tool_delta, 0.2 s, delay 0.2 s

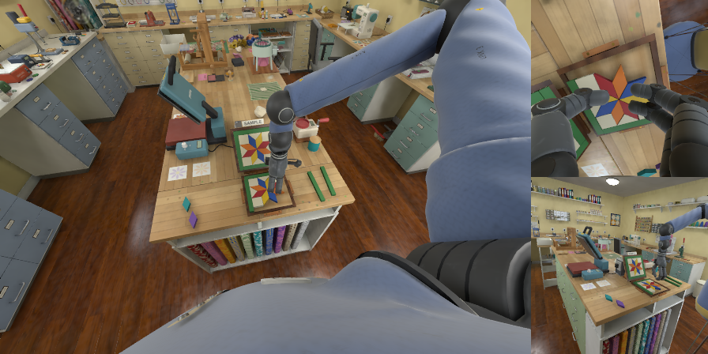R 46 634 447, 0 100 1, -18 1 -98, 30, tips 0 -27 159, 15 25 160, -15 25 160. Base. Head -12 52. Camera 713, 0 80 60, 100 0 0

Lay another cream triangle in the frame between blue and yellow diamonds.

R500500500500500500501t500500500i500500500m500499500 B495485514
